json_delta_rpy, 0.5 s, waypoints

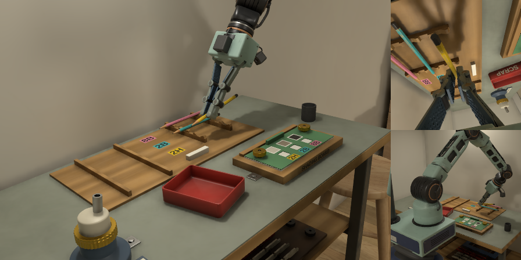R 549 34 76, 0 57 -82, -100 1 1, 7. Base. Camera -62 663 396, 67 -63 -39, -70 -71 -6

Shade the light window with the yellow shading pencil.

{"arm": {"position": {"x": -72.7, "y": -1.0, "z": 47.7}, "rotation": {"roll": -34.5, "pitch": 0.6, "yaw": 0.1}, "grip": 0.00}, "base": {"forward": -0.1, "left": -0.1, "turn_left": 0.0}}
